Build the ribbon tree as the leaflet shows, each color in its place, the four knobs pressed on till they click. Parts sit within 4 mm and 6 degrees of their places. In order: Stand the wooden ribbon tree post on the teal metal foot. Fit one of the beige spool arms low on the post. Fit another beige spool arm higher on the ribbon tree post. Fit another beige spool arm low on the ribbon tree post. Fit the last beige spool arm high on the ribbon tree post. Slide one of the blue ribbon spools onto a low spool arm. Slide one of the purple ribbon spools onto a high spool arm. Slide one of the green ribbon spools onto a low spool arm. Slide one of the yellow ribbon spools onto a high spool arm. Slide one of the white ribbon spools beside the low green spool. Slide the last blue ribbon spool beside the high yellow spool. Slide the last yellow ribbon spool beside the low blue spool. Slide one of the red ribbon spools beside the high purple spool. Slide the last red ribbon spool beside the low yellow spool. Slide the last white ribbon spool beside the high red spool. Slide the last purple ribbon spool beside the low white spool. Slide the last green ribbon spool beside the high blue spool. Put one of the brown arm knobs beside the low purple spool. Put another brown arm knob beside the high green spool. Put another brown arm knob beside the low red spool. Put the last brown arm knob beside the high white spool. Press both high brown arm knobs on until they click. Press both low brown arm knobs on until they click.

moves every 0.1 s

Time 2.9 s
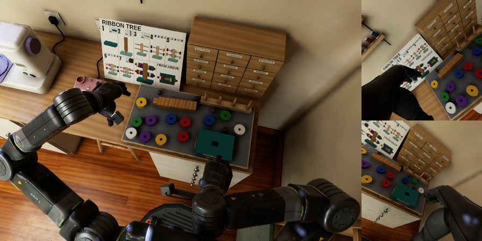C567 R519682279500600500536500593096t515488623i521606624m504606625r487607622l472604602e587650258 L449675336500600500464500407096t515512623i521394624m504394625r487393622l472396602e377669291

R501499499 L501499499
R501496498 L501496498
R500490498e499491497 L500489498e503499505
R500481497501500500500e499482494 L500480497501500500500e505494507
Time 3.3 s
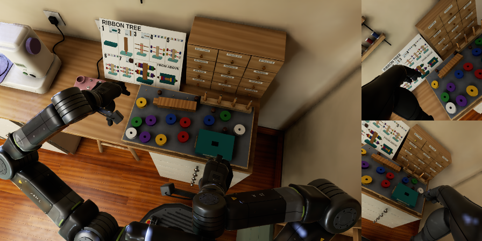C567 R519679278500600500536500593096t515488623i521606624m504606625r487607622l472604602e587649257 L448673336500600500464500407096t515512623i521394624m504394625r487393622l472396602e378669292

R500474497e499475492 L500473497e506488507
R500470497e499473491 L500469497e507483506
R501471498e499475492 L501470498e507483506
R501473500e499477494 L501472500e507483505
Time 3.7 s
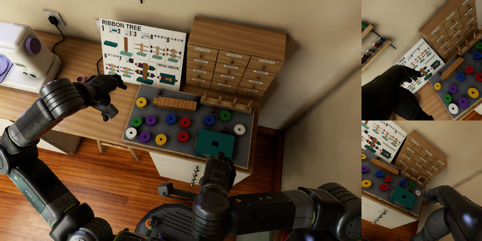C567 R519668278500600500536500593096t515488623i521606624m504606625r487607622l472604602e587639254 L448661335500600501464501407096t515512623i521394624m504394625r487393622l472396602e381663295

R502477500e499479495 L501476500e505483503
R501477500e499479496 L501477500e504483502
R501477500e499480496 L501478500e505484503
R501479500e499482498 L502480500e505486503
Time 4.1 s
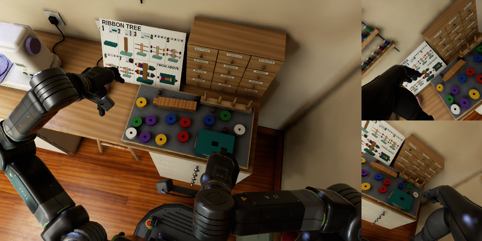C567 R519660278500600500536500593096t515488623i521606624m504606625r487607622l472604602e587631252 L448653335500600501464501407096t515512623i521394624m504394625r487393622l472396602e383657296

R502482500e500483499 L502482500e505488503
R502485500e501484500 L502484500e504489502
R501491500e500491501 Le504496504
R501497499499500500500
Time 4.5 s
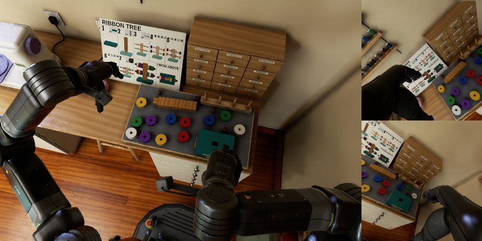C567 R519655278500600500536500593096t515488623i521606624m504606625r487607622l472604602e587625252 L449649336500600500464501407096t515512623i521394624m504394625r487393622l472396602e384653297

R501500499
hold
hold
hold
B500502501
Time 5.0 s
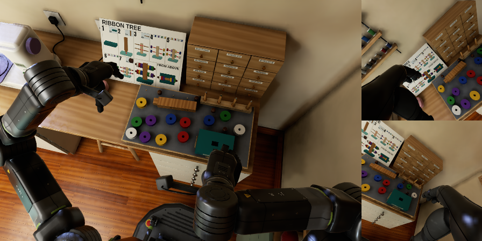C567 R519655278500600499536501593096t515488623i521606624m504606625r487607622l472604602e587626252 L449649336500600501464501407096t515512623i521394624m504394625r487393622l472396602e385654298

B502508504
L500499500499500500500 B506518508
B509529513
R496499504500500500500 B511540518
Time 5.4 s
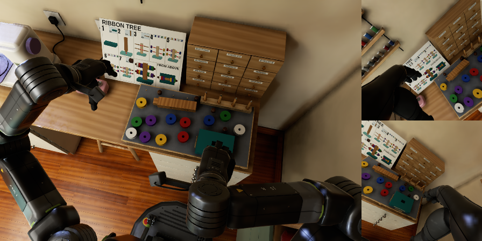C567 R514655282500600500534500594096t515488623i521606624m504606625r487607622l472604602e580626259 L442648338500600500466500406096t515512623i521394624m504394625r487393622l472396602e378654300

B513548522
R496499501 B515553524
B516557526
B516558527
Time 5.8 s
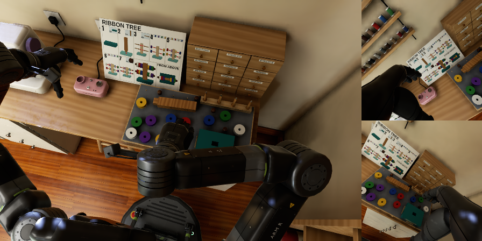C567 R489655298500600500527500596096t515488623i521606624m504606625r487607622l472604602e558626278 L413649349500600500473500404096t515512623i521394624m504394625r487393622l472396602e353654305

B516556526
B515553524
L502498497 B513548522
B511541519
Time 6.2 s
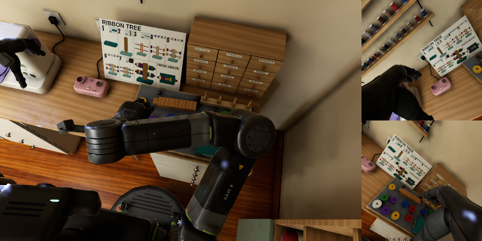C567 R463655312500600500520500598096t515488623i521606624m504606625r487607622l472604602e535626297 L384649357500600499480500402096t515512623i521394624m504394625r487393622l472396602e328654309

B509531514
B506520509
hold
hold
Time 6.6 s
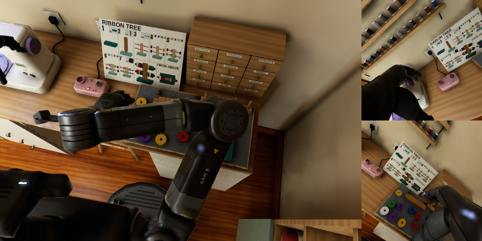C567 R452655317500600500518500598096t515488623i521606624m504606625r487607622l472604602e525626304 L372649360501600499483500402096t515512623i521394624m504394625r487393622l472396602e318653311

hold
hold
hold
hold
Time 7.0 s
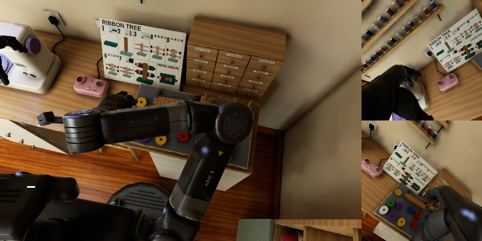C567 R453655316500600500518500598096t515488623i521606624m504606625r487607622l472604602e524626304 L374648359500600500482500402096t515512623i521394624m504394625r487393622l472396602e318654310

hold
hold
hold
hold
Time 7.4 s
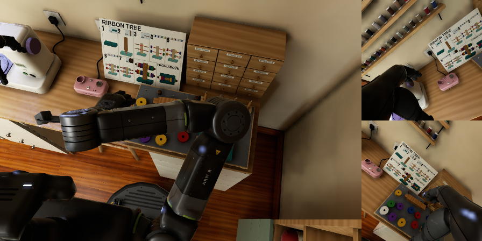C567 R453655317500600500518500598096t515488623i521606624m504606625r487607622l472604602e525626304 L373649359500600500482500402096t515512623i521394624m504394625r487393622l472396602e318654310

hold
hold
hold
Li501500500r500507501l500501500
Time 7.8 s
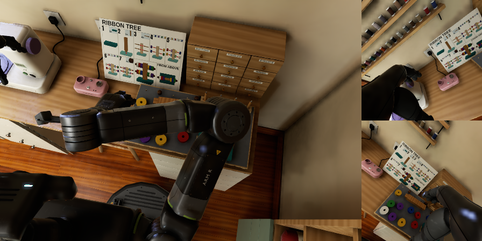C567 R453655317500600500518500598096t515488623i521606624m504606625r487607622l472604602e524626304 L373649359500600500482500402096t515512623i521394624m504394625r487393622l472396602e318654310

Li502500500m501500500r500533498l502518507
Lm502500500r502561474l505549500
Li502500500r502555453l507563475
Lr504532452l506545452
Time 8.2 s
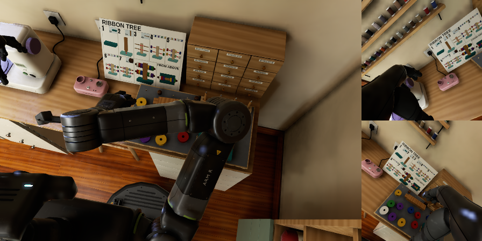C567 R453655317500600500518500598096t515488623i521606624m504606625r487607622l472604602e525626304 L373649359500600500482500402096t515512623i523395624m506394625r488453598l475445602e318654310

Lr502506471l504517461
Lr500501491l500499481
Lr500500498l500498495
Lr500500496l500499496
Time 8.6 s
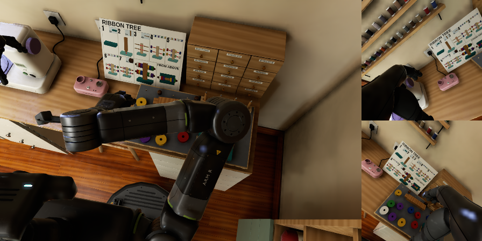C567 R453655317500600500518500598096t515488623i521606624m504606625r487607622l472604602e524626304 L373649359500600500482500402096t515512623i524395624m506394625r490460570l478461562e318654310

Ri501500500r500494501l500499500 Lr500500496
Ri502500500m501500500r500467498l502482507 Lr500500498
Rm502500500r502438474l505451500 Lr500500499
Ri502500500m502500500r502444453l507437475
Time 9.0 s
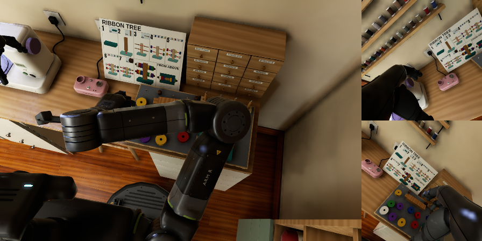C567 R453655317500600500518500598096t515488623i523605624m505606625r487571618l474583609e524626304 L373649359500600500482500402096t515512623i524395624m506394625r490460567l478461560e318654310

Rr503468451l505456455
Rl503483458
Rr500499491l500499479
Rr501500498l501500496
